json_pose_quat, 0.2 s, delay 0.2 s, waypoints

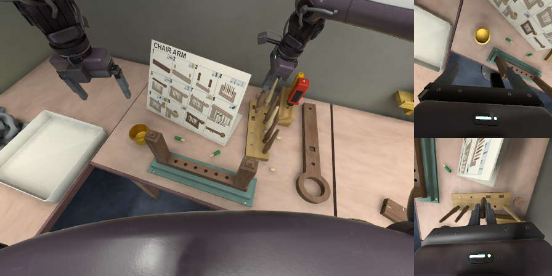R 595 -232 251, 4 20 -98, 99 -17 0, 12. L 488 263 334, 0 0 -100, 0 -100 0, 110. Base. Camera 125 -3 684, 51 -2 -86, -4 -100 0
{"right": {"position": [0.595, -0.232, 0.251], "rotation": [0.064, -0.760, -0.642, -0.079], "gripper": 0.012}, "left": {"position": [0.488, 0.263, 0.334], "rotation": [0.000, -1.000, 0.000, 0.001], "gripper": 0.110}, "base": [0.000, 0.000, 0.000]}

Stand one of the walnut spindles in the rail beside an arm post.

{"right": {"position": [0.528, -0.159, 0.271], "rotation": [0.073, -0.726, -0.680, -0.076], "gripper": 0.000}, "left": {"position": [0.488, 0.262, 0.333]}}
